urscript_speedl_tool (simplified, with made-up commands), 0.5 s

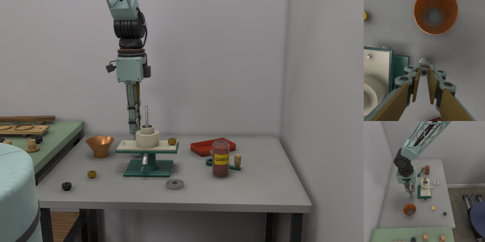R -167 395 1350, 0 100 -1, 8 1 100, 15. Base. Camera 512, 0 27 96, 100 1 0

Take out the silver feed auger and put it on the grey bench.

speedl(in_tool([0.000, 0.001, 0.022, 0.00, 0.00, 0.02]), a=5)
rq_move(255)
set_base([0.000, 0.000, 0.000])
